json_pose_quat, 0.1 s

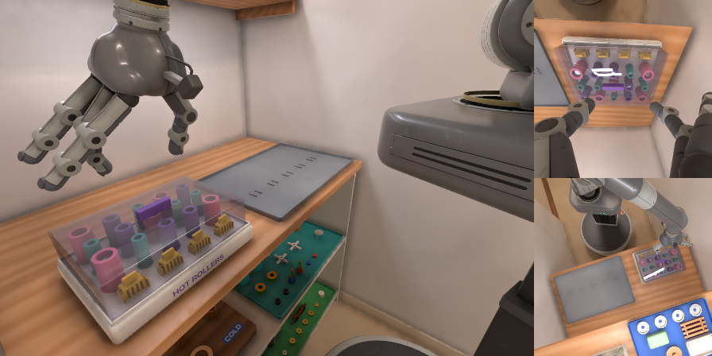R 331 479 260, 27 17 -95, -40 92 5, 94, tips 0 -60 176, 30 125 157, 0 57 178, -30 125 157. Base. Camera -97 494 392, 79 -44 -43, -49 -87 -2
{"arm": {"position": [0.331, 0.479, 0.260], "rotation": [0.152, -0.195, 0.967, 0.057], "gripper": 0.094, "thumb": [0.000, -0.060, 0.176], "index": [0.030, 0.125, 0.157], "middle": [0.000, 0.057, 0.178], "ring": [-0.030, 0.125, 0.157]}, "base": [0.000, 0.000, 0.000]}

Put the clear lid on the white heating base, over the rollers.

{"done": true}
